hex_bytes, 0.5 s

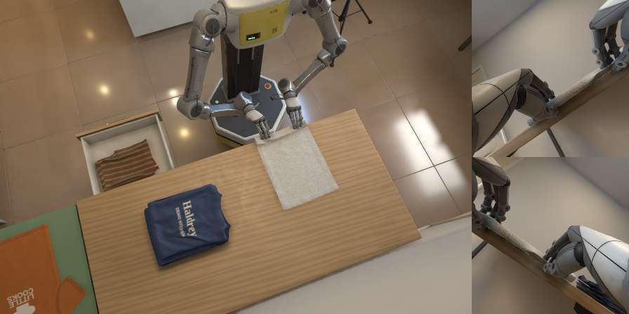R 161 1647 695, 38 48 -79, 24 -88 -42, 5, tips 17 39 135, 26 61 137, 7 60 136, -12 56 132. L 313 1648 750, 21 49 -85, -7 87 48, 9, tips 16 -38 136, 25 -65 137, 7 -62 137, -11 -58 133. Base. Camera 2459, 0 94 33, 100 0 0

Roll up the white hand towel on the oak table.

7FB87C7D0ADE838839FFF8058607E17F07BA7EA8047D27EF8008008007F57847D15398417AFFFF81C6DF78E7ED8AF7C77F78267D87FE80C7F1800800800
